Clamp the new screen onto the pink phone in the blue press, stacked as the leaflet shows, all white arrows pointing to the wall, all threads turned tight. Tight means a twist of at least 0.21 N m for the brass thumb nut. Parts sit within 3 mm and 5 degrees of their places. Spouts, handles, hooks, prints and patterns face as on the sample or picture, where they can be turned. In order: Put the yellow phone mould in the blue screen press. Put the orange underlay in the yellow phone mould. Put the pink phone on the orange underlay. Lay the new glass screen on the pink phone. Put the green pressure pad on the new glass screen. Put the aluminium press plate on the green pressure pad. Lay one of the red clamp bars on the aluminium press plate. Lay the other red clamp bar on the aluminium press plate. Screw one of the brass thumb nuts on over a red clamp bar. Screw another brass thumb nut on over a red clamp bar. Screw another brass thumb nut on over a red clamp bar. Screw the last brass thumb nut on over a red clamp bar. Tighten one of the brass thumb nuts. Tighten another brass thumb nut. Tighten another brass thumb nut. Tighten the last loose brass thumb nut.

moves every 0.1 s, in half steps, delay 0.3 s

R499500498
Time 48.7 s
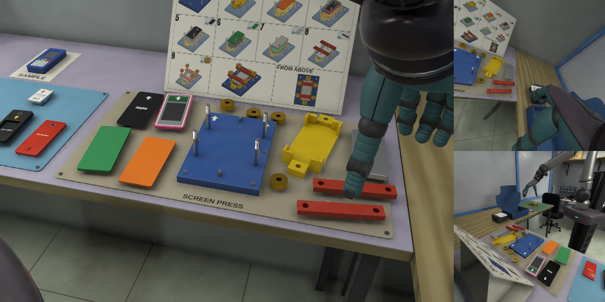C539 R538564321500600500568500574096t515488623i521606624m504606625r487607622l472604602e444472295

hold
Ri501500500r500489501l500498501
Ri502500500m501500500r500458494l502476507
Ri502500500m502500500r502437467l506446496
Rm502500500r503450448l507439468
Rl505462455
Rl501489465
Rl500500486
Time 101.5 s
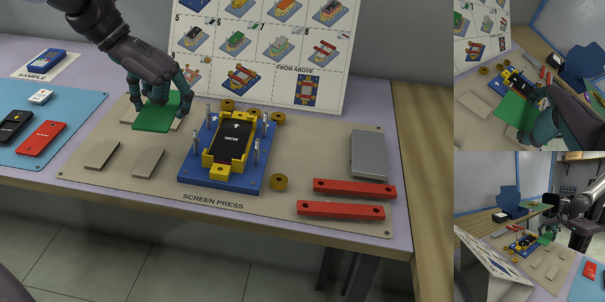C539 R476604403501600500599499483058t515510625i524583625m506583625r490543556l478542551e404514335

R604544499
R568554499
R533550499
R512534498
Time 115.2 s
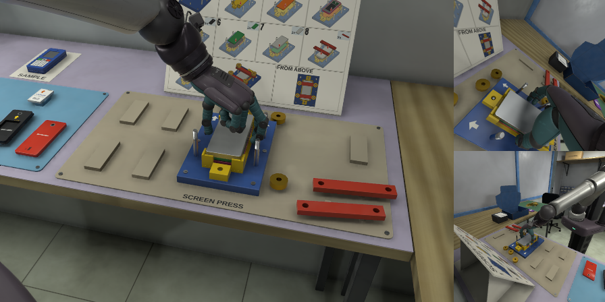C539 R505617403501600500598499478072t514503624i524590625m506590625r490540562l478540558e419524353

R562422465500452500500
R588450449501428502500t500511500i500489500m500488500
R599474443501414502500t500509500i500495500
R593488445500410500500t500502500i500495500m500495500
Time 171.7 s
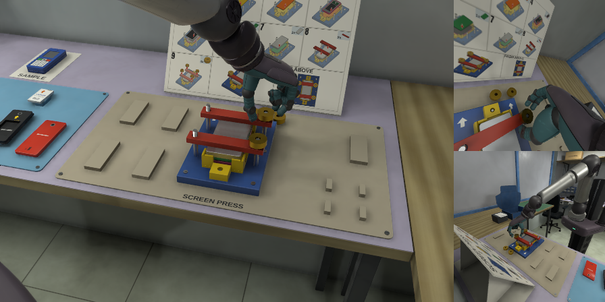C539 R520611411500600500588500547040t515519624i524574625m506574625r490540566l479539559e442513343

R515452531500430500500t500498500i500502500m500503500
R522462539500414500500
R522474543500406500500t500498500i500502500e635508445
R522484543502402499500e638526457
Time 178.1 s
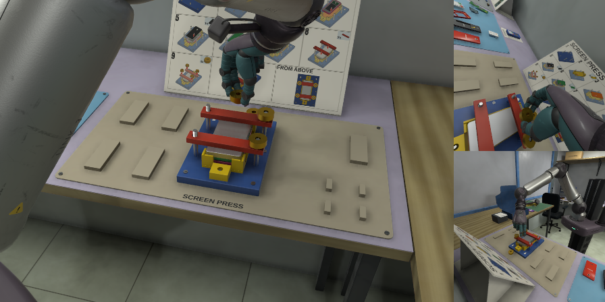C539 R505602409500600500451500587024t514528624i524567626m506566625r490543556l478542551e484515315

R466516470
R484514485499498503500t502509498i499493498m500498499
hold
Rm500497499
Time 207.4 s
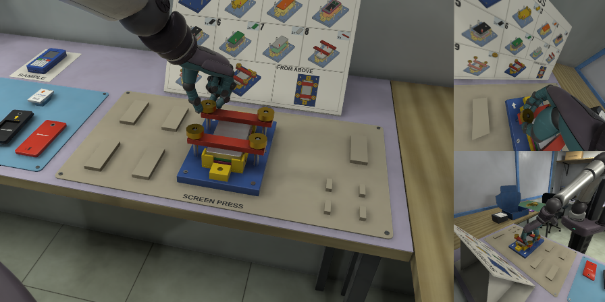C539 R493611417501600501583499555024t511527624i524565626m505568626r490543556l478542551e427511339

Rt502497501i500506500m501501500r500499505l501497505
Rt501500500i500501500r500497504l501498505
R501496497i500498500r500498503l500499504
R503494497500494500500r500499503l500501503
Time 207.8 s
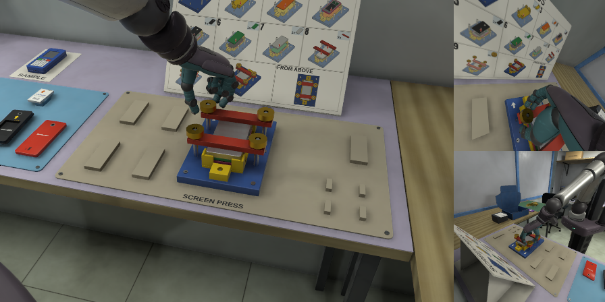C539 R493611417500600500584499555042t514519624i524574625m506577625r490542558l478541552e427511339

R503496497500470500500i500499500l501500502
R502498495500444500500r500500502l501500501
R501498496501426502500r500501502e611470447
R501494496502440499500
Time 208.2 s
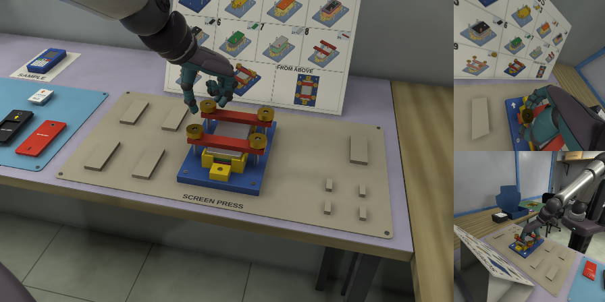C539 R493611417500600500583499555041t515519624i524575625m506574625r490539564l478539558e427511339

R502492499502462499500
R498496501502484499500
R499498498
hold
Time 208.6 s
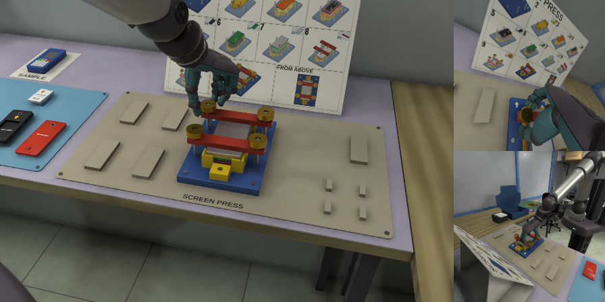C539 R493611416500600500561500579040t515519624i524574625m506574625r490540566l479539559e441506332

hold
Rt500509500i500491500m500490500
Rt500511500i500488500m500488500
R501500496t500511500i500488500m500487500
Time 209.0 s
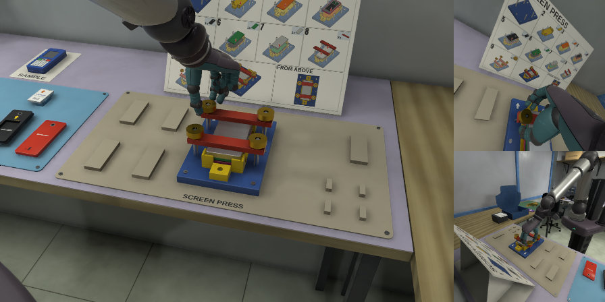C539 R493610417500600500556500583040t515519624i524574625m506574625r490540566l479539559e444506331

Rt500498500i500494500m500497500
Rt501510497i499496498m499495497r500500499
Rt503524492i498490496m499489494r500500497l500500498
Rt504536485i497484493m499483491
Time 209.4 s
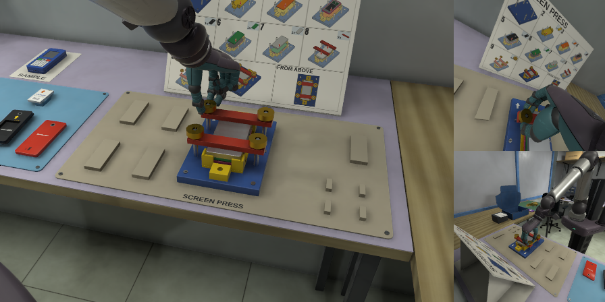C539 R493610417500600501556499583025t515525625i524565626m507565626r490540566l479539559e444506330

Rt504534486i497483494r500500497l501500497
Rt505534487i497482494m499482492r500500497
Rl501501498
R499498498500510500500t505534486r500500497l500500498
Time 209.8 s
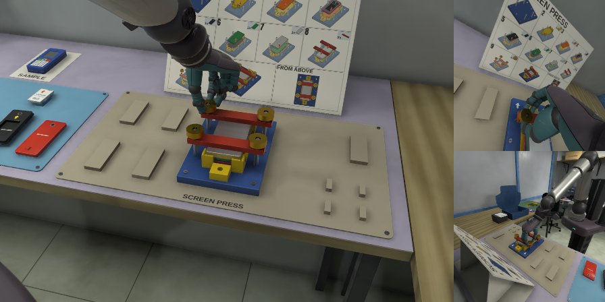C539 R493610417500600501556500583022t514527624i524565625m506564625r490540564l479539558e444506330

R499500496500536500500e447510525
R499500496500564500500r500501497l500500498
R501500496500586500500e384536561
R501498496499596498500
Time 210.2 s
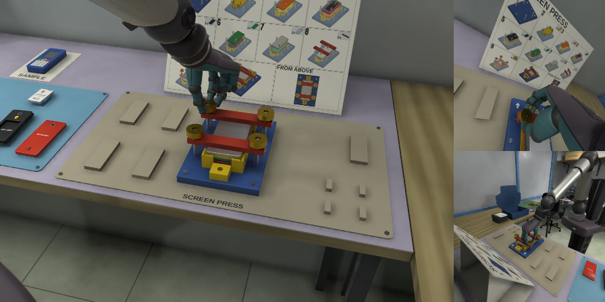C539 R493610417500600501556500583022t514528624i524565625m505564625r490540561l479540555e444506330

R502498495499586498500t513533487m500480491r500501498l500501498
R504498492499568498500t517533487m499478490
R505498490499552498500t519533486
R501498496500496500500t521533486r499501499l500501499
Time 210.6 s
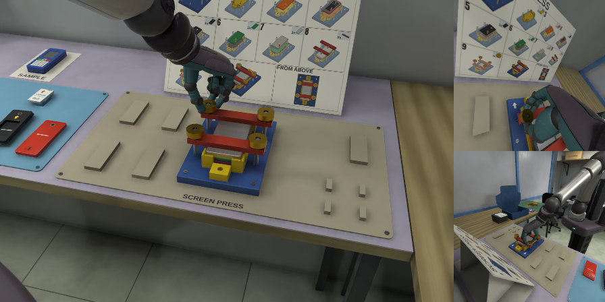C539 R493610417499600501583500555021t505529623i524563625m506566626r490541558l479540553e429510338

hold
Rt524534486i497488495m499476489r500501499
hold
Rt523535485
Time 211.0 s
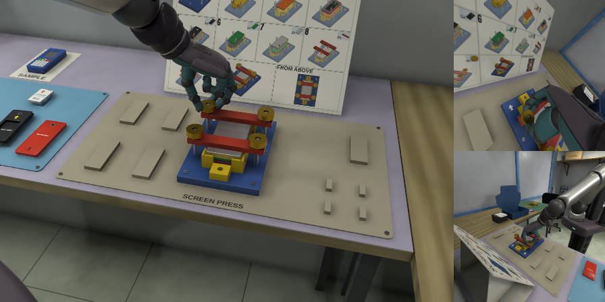C539 R493611418501600501595499530019t503529622i525560624m506567626r490542556l478541551e419516344

Rt520530488i496488495m500480491
Rt509513497i498495498m500491497
R501496496t500499500i500501500m500501500
Rt500497500i501503500m499503500
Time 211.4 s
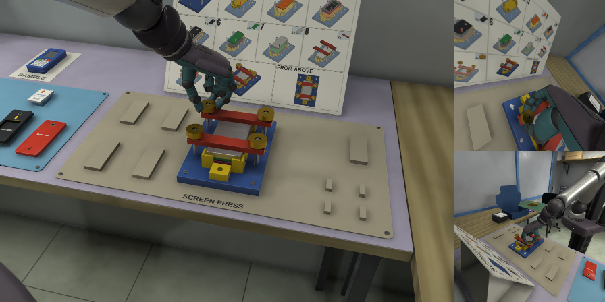C539 R493610417501600501592499540020t506528623i525561625m505567626r490543556l478541551e422514342

Rt501495500i500504500m499504500
Rt506490501i500512500m499509499r500499504l500499503
Rt507493501i499513500m500507499
Rt507496501i499510500m501502499r500498507l501498506
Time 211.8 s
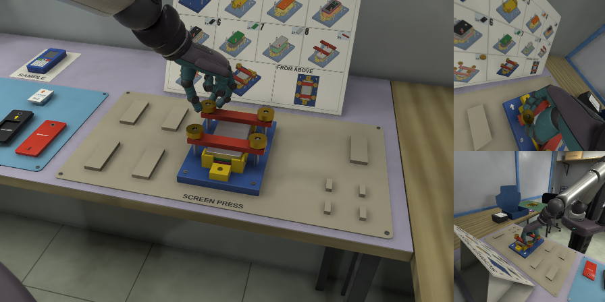C539 R492610418501600501592499539025t504526623i525563625m506570626r490543556l478541551e422514342

Rt505500501i499502501r500500504
Rr500500504l500500503
R501498497t502501500m500499500r500500502l500500502
R501496497r500500502l500500502
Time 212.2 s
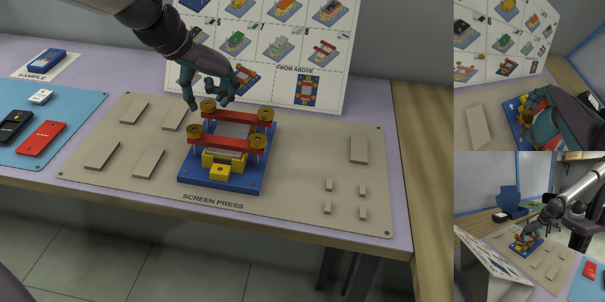C539 R493610417500600501592499538043t512518624i524576625m506576625r490541562l478539556e422514342

Rt501499500i500501500m500501500
R501484496500484500500r500499502
R504470492500462500500
R509466484500440500500
R517472477500428500500
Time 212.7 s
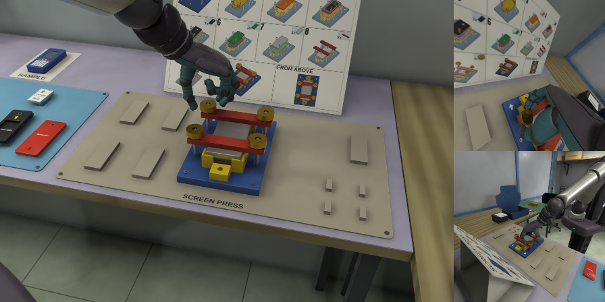C539 R493610417500600501592499538041t515519624i524575626m506575625r490541565l478539559e422514342

R523480470500422500500e611458424
R525486470502422499500e613468425
R525490470502422499500e609480431
R523492470502424499500e606490439
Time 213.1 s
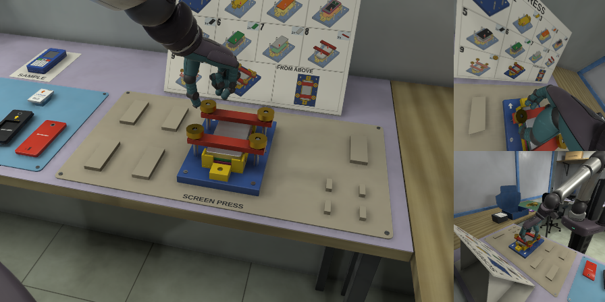C539 R494606415500600500576500565042t515518624i524576626m506576625r490540566l478539559e432507334

R521496471502422499500e606500445
R521496471502416499500
R523496470502410499500
R526496467502400499500
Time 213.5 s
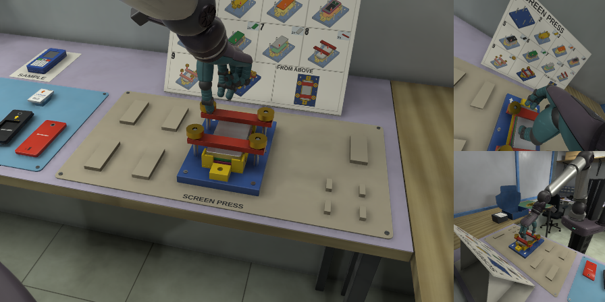C539 R498605410500600500542500591042t515518624i524576626m506576625r490540566l478539559e449503323

R530496466501388502500
R531498461501378502500
R534498458501372502500
R535500456500370500500e595572528
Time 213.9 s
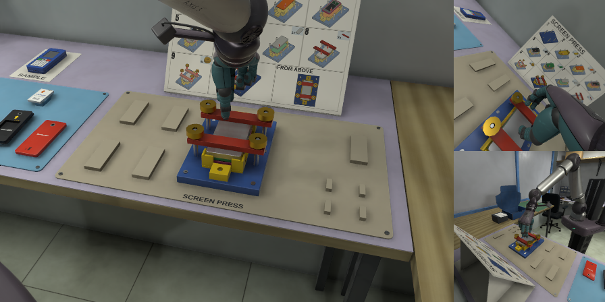C539 R502604406501600500492500600042t515518624i524576626m506576625r490540566l478539559e466505315

R536502453500370500500
R538504452497370499500
R539506448497370499500
R537512450496380499500
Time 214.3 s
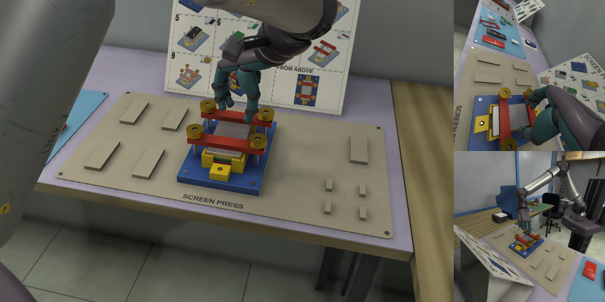C539 R507604400501600501429500571042t515518624i524576626m506576625r490540566l478539559e483514315

R533522456496396499500
R523530468496424499500
R512536481496454499500
R503530490
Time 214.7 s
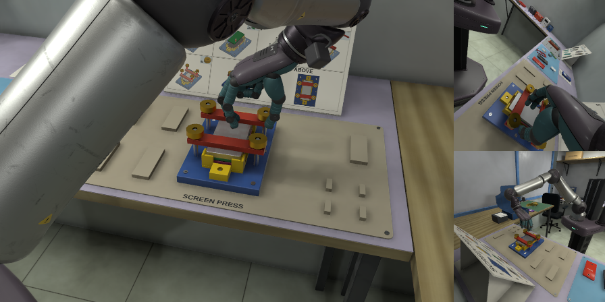C539 R514605393501600502400500509042t515518624i524576626m506576625r490540566l478539559e494526322

R501520496
hold
hold
hold
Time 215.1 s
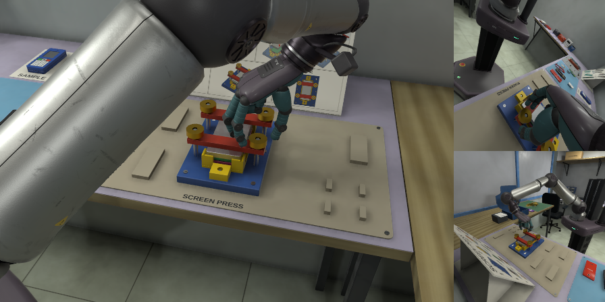C539 R516610390500600500402500482042t515518624i524576626m506576625r490540566l478539559e497532327

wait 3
R497500499
hold
hold
R497498499t500512500i500486499m500488500
R497498497
Rt500512500i499486500m500488500
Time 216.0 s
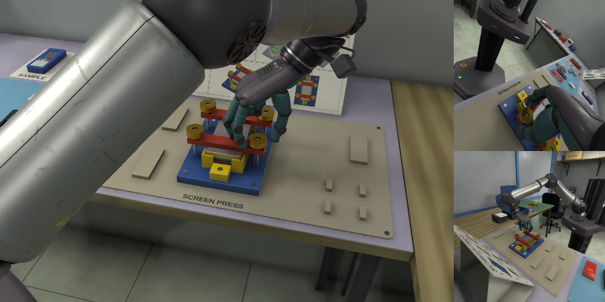C539 R516611390500600500402500482042t515518624i524576626m506576625r490540566l478539559e497533328

R499498496500506500500t500503500i499499500m500495500
R499500498500534500500t502514496i498494498m500496498r500500498
R499500498502566499500t503527490i498488495m499491495r500500497l501500497
R499498498502590499500
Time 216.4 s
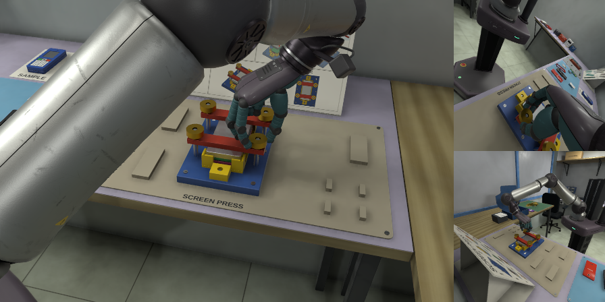C539 R515610390500600500402500482024t515526625i524565627m506565626r490540566l478539559e497533328

R499498498502602499500t504527490i498485495m499488495r500500497
R497498499501604502500t506530489i497483495m500487495r500500497l501500498
R497496499501606502500t507533487i497482494m500485494l500500498
R499496498500606500500t508537484i497480493m499484493r500500497l500500498e448436455
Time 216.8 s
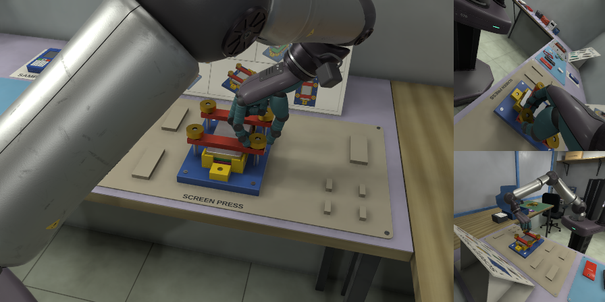C539 R516611390501600500401501516022t513528624i524565625m506565625r491540563l479539557e496529323

R499498498502606499500t509537484i497481493l500500498
R499498498502606499500r499500497l500501498
R500498500502606499500t512537484r499501498l500501498
R500498500499606498500
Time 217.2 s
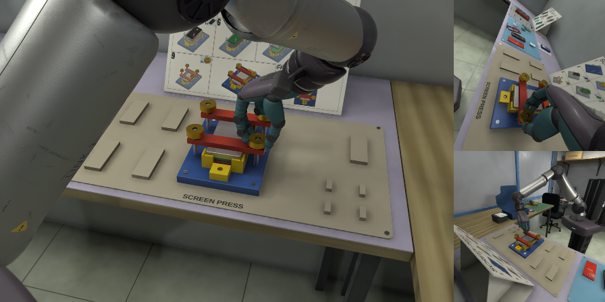C539 R515611390500600499427501568021t510528624i525563625m506564625r491540560l479539554e491519313

R500496500499606498500
R500498500499606498500t514537484r500501499l500501499
R501496497501606497500
R501498497501600497500t516537483m500483492r500501499l500501499
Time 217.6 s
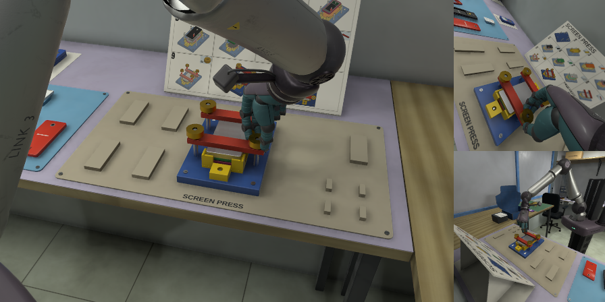C539 R515611390500600499478501597020t509528624i524563625m505564625r490540558l479540552e480510309

R501498497501592497500
R501496497502578499500t518537483r500502499
R499496498502558499500e432494541
R501496497500542500500
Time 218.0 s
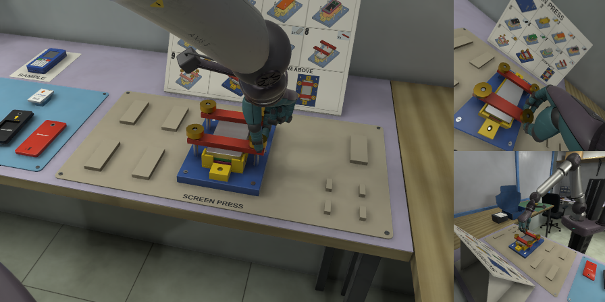C539 R515611390500600499534501594020t507528624i525563625m506565625r490541557l478542551e466504310

R501496497500530500500t520537483i496482493
R499498498500492500500
hold
Rt521538483i496481493
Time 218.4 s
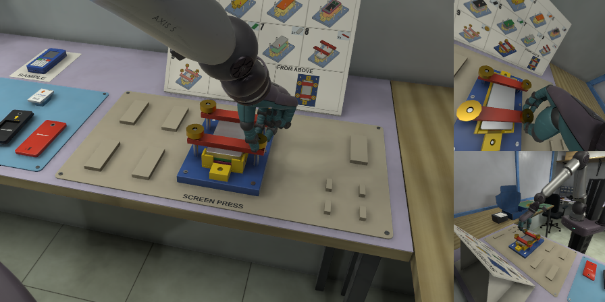C539 R515611390499600500561501579020t507529623i525563625m506565625r490543556l478542551e455502317

hold
R499498498
Rt512522493i498489496m500490496
Rt501502500i500499500m500499500
